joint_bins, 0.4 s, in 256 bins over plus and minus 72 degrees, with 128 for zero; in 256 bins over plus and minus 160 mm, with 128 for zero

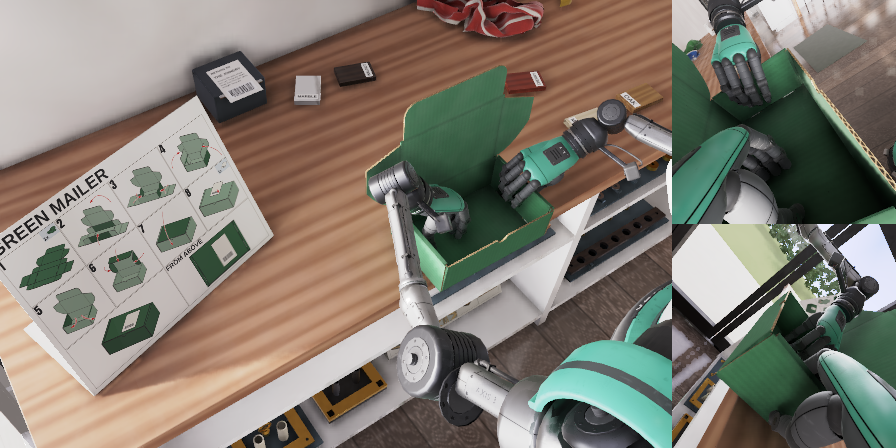R joints 4 48 -6 95 100 -66 -89, 441 -263 877, 29 25 -92, 13 95 30, 6, tips 17 37 123, 21 58 124, 4 59 124, -13 61 120, -27 64 109. L joints 51 -2 -46 55 66 -79 -61, 478 -95 868, -10 1 -100, 13 99 -1, 40, tips 15 -19 124, 21 -74 125, 4 -75 125, -12 -75 122, -28 -77 109. Torso joints 323. Base. Camera 18 594 1924, 46 -42 -78, -68 -73 -1

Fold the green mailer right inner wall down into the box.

114 125 134 139 115 148 113 18 129 117 131 129 134 130 128 132 129 128 128 128 128 128 128 128 128 128 127 128 128 128 128 128 128 128 128 128 128 128 128 128 128 128 128 128 128 128 128 128 128 128
